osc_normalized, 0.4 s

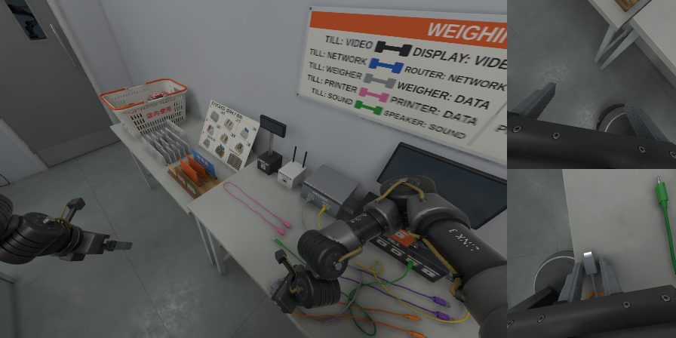R 332 -75 16, 27 30 -91, 75 -66 0, 27. L 414 424 138, 41 -7 -91, -17 -98 0, 110. Base. Head 0 42. Camera 134 0 683, 74 0 -67, 0 -100 0

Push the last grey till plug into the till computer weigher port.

[0.001, 0.001, -0.002, -0.002, 0.001, 0.015, 1.00, 0.000, 0.000, 0.000, 0.000, 0.000, 0.000, -1.00, 0.000, 0.000, 0.000, 0.000, 0.000]
